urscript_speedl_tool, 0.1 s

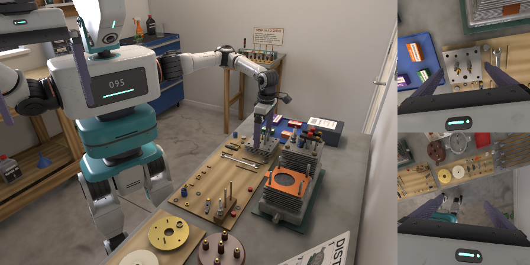R -289 192 448, 0 100 0, -84 0 -55, 128. L 247 582 942, 0 100 0, -54 0 -84, 128. Base. Camera 652, -2 50 87, 100 5 0

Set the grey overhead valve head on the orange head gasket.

speedl(in_tool([0.000, 0.000, 0.000, 0.00, 0.00, 0.00]), a=5) # right
rq_move(0) # right
speedl(in_tool([-0.002, -0.001, 0.086, 0.00, 0.00, 0.00]), a=5) # left
rq_move(1) # left
set_base([0.000, 0.000, 0.00])
